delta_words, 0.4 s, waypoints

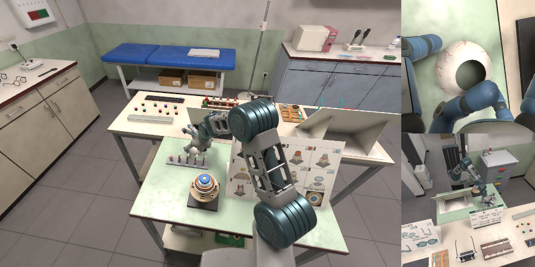R -17 707 629, -20 89 40, 89 0 45, 97, tips 0 -58 157, 126 0 136, 0 58 157, 24 0 99. Base. Camera 733, 0 69 72, 100 0 0

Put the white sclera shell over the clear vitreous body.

R right 1 down 6 near 1 tipaway 0 close 6t500505500i500500500m500495500r500500500 B500500500
